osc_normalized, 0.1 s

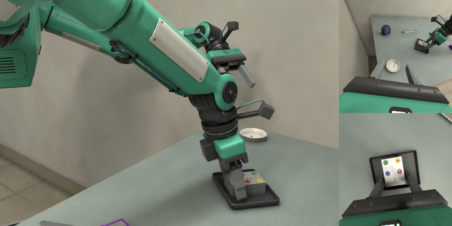R 523 -540 18, 26 -2 -97, -8 -100 0, 62. L 682 -233 139, 17 -82 -54, -98 -20 0, 60. Camera 209 -1146 408, 26 91 -33, 96 -28 0

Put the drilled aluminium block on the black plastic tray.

[-0.005, 0.001, 0.030, 0.000, 0.000, 0.000, -0.12, 0.000, 0.000, 0.000, 0.000, 0.000, 0.000, -0.09]
